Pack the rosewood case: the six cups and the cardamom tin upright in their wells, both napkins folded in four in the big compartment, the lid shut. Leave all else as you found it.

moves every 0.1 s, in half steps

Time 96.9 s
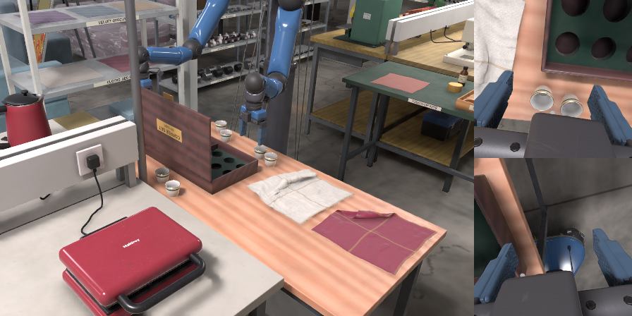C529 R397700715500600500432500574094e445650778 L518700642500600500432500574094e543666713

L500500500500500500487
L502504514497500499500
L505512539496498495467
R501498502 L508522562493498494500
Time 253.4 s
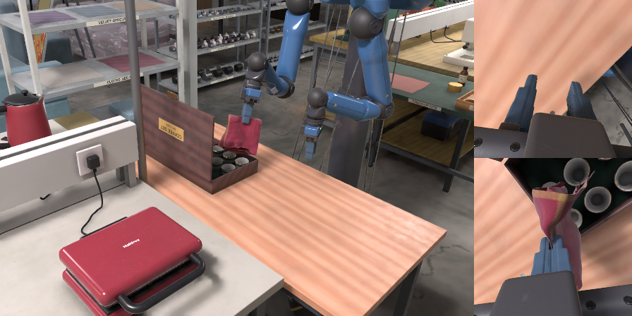C529 R510683644483593469471526592003e552673720 L574707627500600500534500594039e644668660

hold
hold
hold
hold
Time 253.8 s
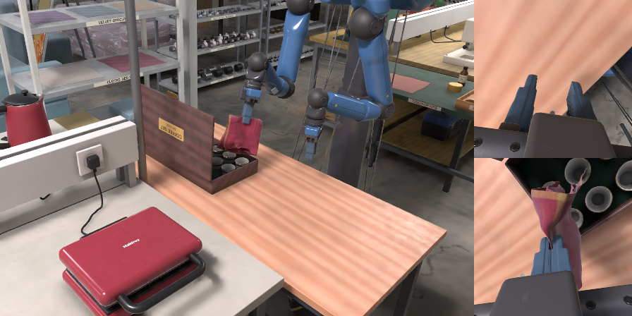C529 R510683644483593469471526592003e552673720 L574707626500600500534500594039e644668660

R472498511502492506500
R441498520506482510500
R420498526510476513500
R411498532510474515500
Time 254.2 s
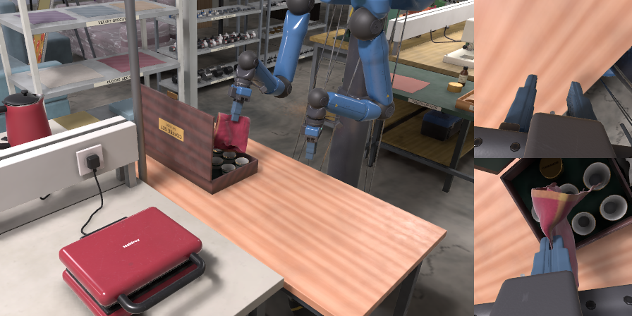C529 R497683648480593471456518588003e549672720 L574707626500600500534500594039e644668660

R408498535511472517500
R408496533513472516500
R408496533517472510500
R410498534519472505500
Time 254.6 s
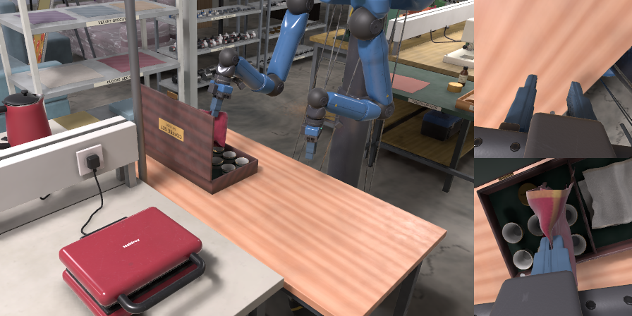C529 R476682656477594476437504577003e540669717 L574707626500600500534500594039e644668660

R420508532520476501500
R433520532518482497500
R448530532516490496500
R459536532512496493500
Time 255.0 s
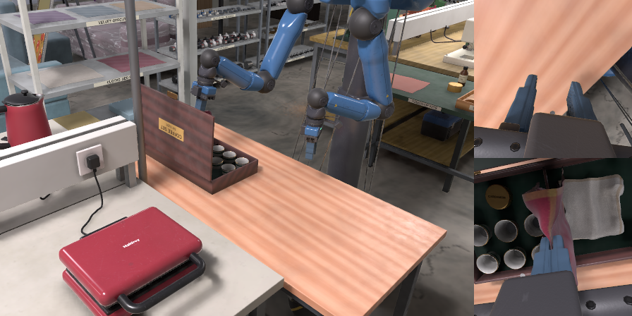C529 R462688663483598486428497570003e530665715 L574707626500600500534500594039e644668660

R465540531513500488500
R469542530513502484500
R476544525513500484500
R479540522512500487500
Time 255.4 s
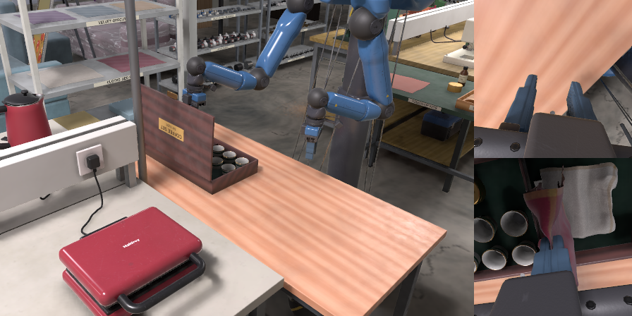C529 R456697669494600496428499569003e524662714 L574707626500600500534500594039e644668660

R482538518509500490500
R482538518505500491500
R477538522502500495500
R471540529501500497500
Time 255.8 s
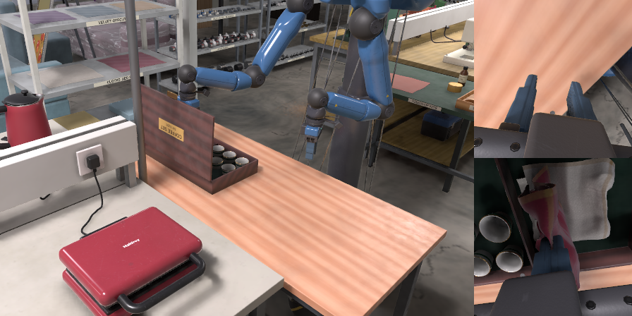C529 R451706674500600499428501569003e519659714 L574707626500600500534500594039e644668660

R468540532
R466540533
R466540533
R467540531
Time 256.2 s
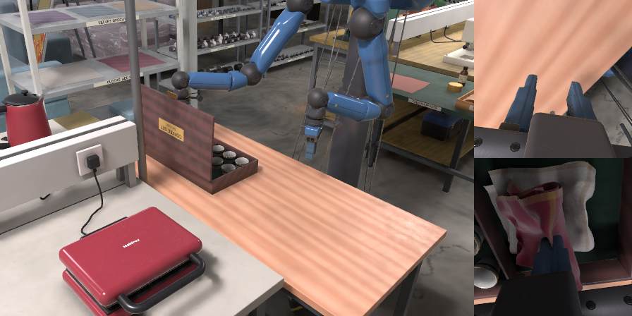C529 R444715681501600499428501569003e515658717 L574707626500600500534500594039e644668660

R470538527
R474536526
R476536525
R476536525
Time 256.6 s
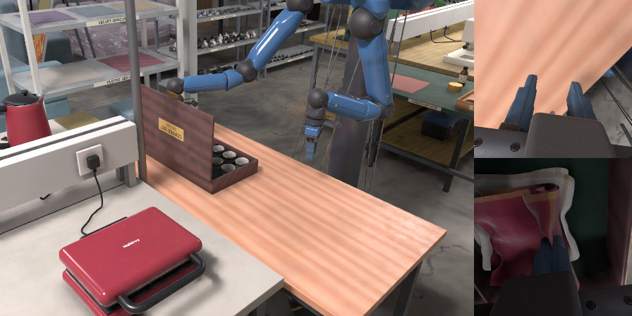C529 R438724687501600500428501569003e511655718 L574707626500600500534500594039e644668660

R477534522
R480532521501500502525
R487520512
R495508504500500500500
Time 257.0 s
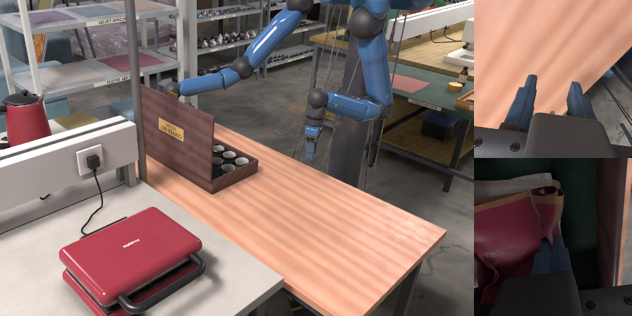C529 R434729690500600500428500569003e507652719 L574707626500600500534500594039e644668660

hold
hold
hold
hold
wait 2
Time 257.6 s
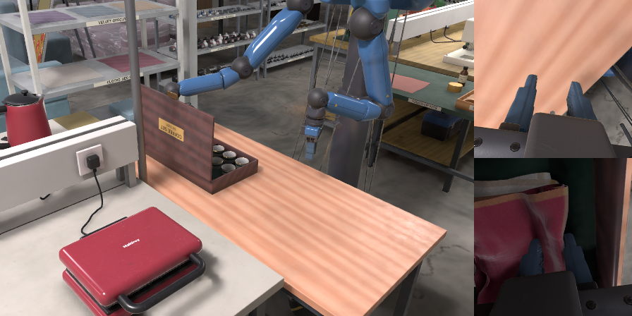C529 R434729691500600500428500569028e506652719 L574707626500600500534500594039e644668660

R502468499
R504438498498502501503
R514422497493510503500
R526418496487522505506
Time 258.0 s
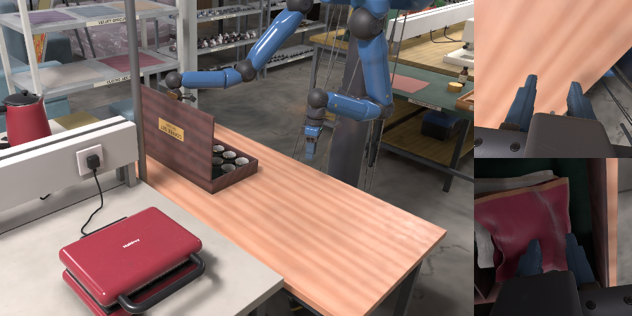C529 R435718690499600497430501572031e510656721 L574707626500600500534500594039e644668660

R540420492478534509500
R550422490470544512504
R554420489468548513500
R552416483468548513504
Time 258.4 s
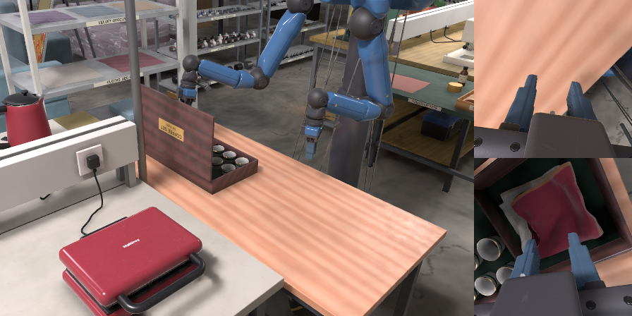C529 R446698688484596478458514590042e525666727 L574707626500600500534500594039e644668660

R544414471467550509500
R535414460466552501505
R525414449465550495500
R515414440467550492500
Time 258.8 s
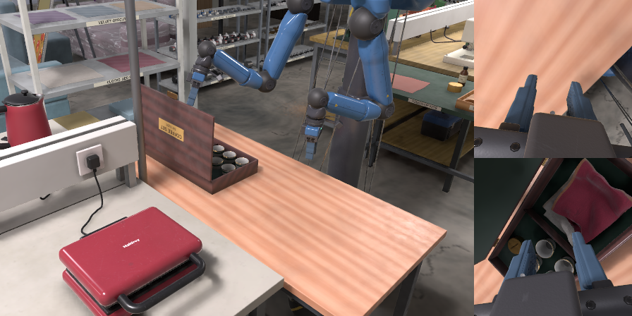C529 R453681680472589464490534593047e532669728 L574707626500600500534500594039e644668660

R503416434472548490500
R495420429478546487503
R487426425483542485500
R481432421485540484500
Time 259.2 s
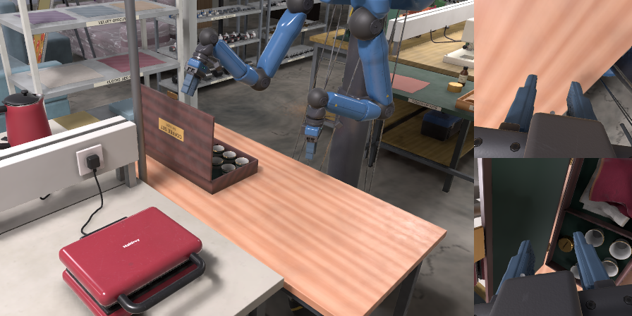C529 R452664664466585460525549584050e525664719 L574707626500600500534500594039e644668660

R478434420488540486500
R475436422490540485500
R474450426490536485500
R476472434491528489503
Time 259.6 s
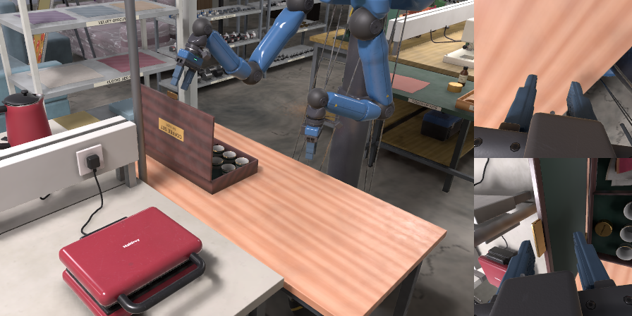C529 R447651647465586463554551568050e515653705 L574707626500600500534500594039e644668660

R477504453493516494500
R480532471497506499500
R482542483
R486536486
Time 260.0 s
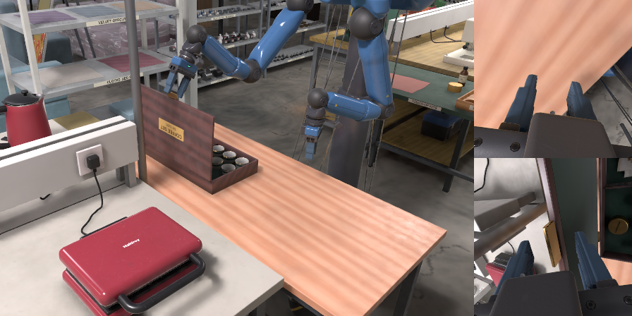C529 R442656639465586464560550562053e514650701 L574707626500600500534500594039e644668660

R491520493
hold
hold
hold
hold
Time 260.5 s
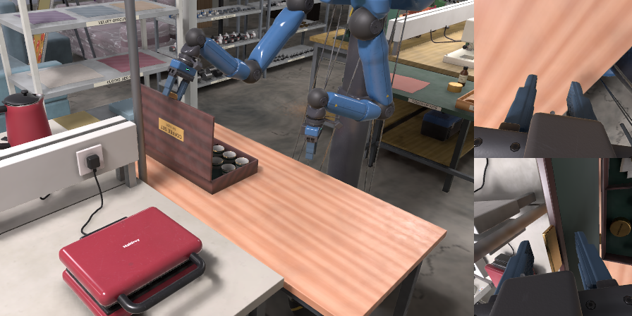C529 R441658638465586464560551562053e514650702 L574707626500600500534500594039e644668660

R518504518497500503490
R537508537492500507479
R545510547490500508500
R548512550490500508477
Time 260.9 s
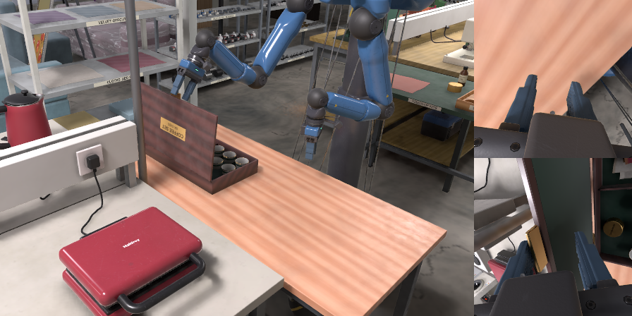C529 R448659646460582459557558559051e521658708 L574707626500600500534500594039e644668660

R550520553490500508500
R552528554491500510500
R556536557489500511500
R556542559487500512500
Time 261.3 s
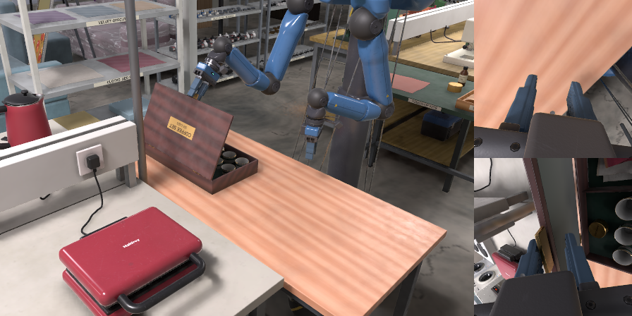C529 R459665657455576453553565554030e537669721 L574707626500600500534500594039e644668660

R556548559487500512500
R555554555487500512500
R549562551488500513500
R546568548486500514500
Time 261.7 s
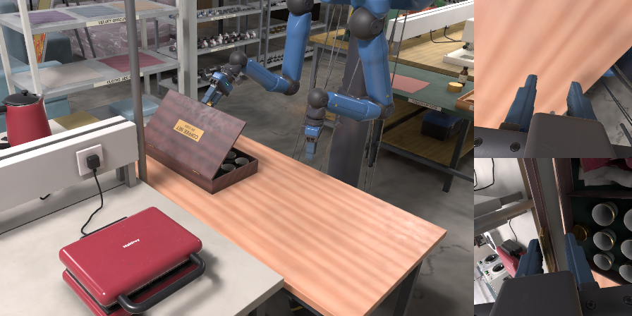C529 R472679670447565445545576547030e560676739 L574707626500600500534500594039e644668660

R542572545487500512500
R540576540489500511500
R533580534492500507500
R529582529495500504500
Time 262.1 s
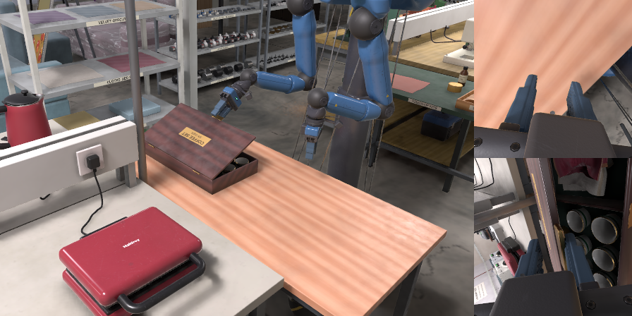C529 R480696679443557441539582541030e582674751 L574707626500600500534500594039e644668660

R522574523497500503500
R516564517497500503500
R510552513
R507542508
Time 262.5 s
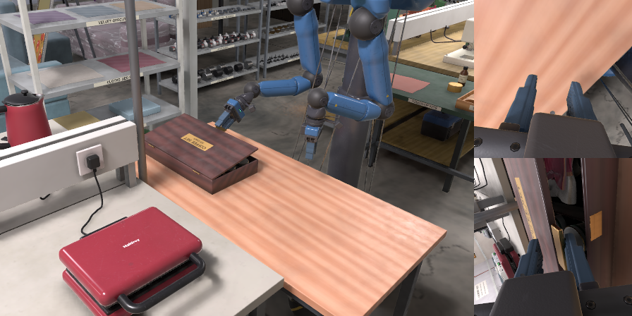C529 R483708682442555440538584539030e589672754 L574707626500600500534500594039e644668660

R506536504498500501500
R504530505
R503524503
R501518502
